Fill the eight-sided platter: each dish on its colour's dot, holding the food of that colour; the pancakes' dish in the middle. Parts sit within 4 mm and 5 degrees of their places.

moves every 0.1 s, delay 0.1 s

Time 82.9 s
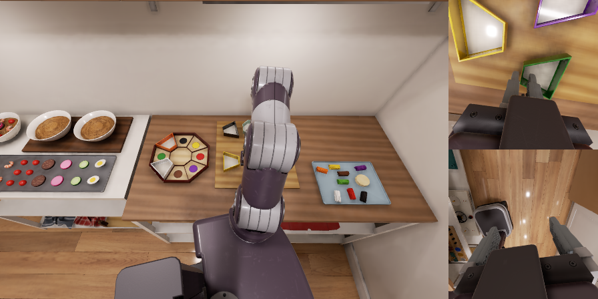C556 R633651146500600500521500402094e585550171 L530700354500600500600500501018e529573343 E578556

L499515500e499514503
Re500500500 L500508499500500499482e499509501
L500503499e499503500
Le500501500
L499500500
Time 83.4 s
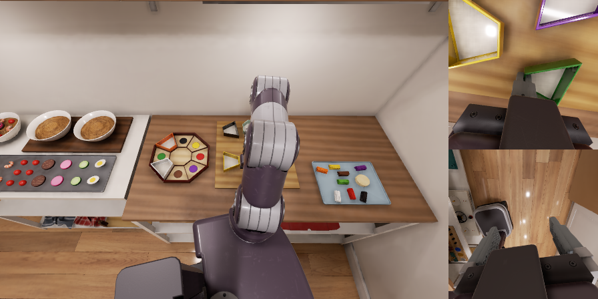C556 R633651146500600500521500402094e585549170 L530706354500600500600500501002e529579344 E578556

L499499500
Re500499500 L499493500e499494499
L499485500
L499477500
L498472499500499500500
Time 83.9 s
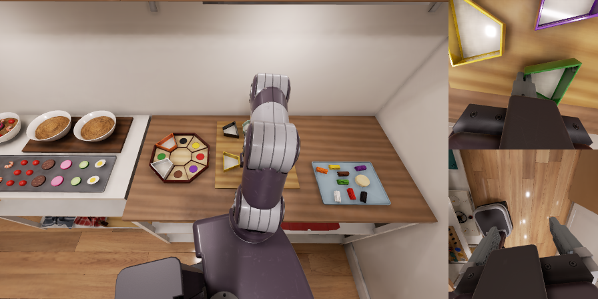C556 R633651146500600500521500402094e586550170 L530702354500600500600500501002e528577343 E578556

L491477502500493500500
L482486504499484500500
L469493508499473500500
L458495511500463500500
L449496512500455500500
